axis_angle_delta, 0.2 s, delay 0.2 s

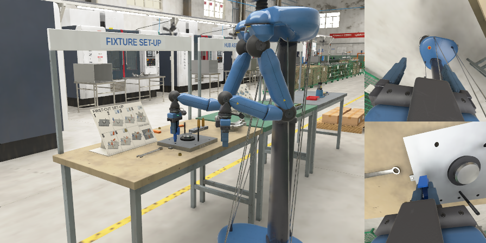R 515 -162 953, 0 0 -100, -58 -82 0, 17. L 235 227 991, 0 0 -100, 0 -100 0, 94. Base. Camera 373 1862 1432, 5 -98 -20, -100 -5 -1

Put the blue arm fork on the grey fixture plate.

right position: -0.1 0.2 -0.1; rotation: 0.99 0.03 0.15 0.2; gripper: 0.0
left position: 0.0 0.0 0.0
base: 0.0 0.0 0.0
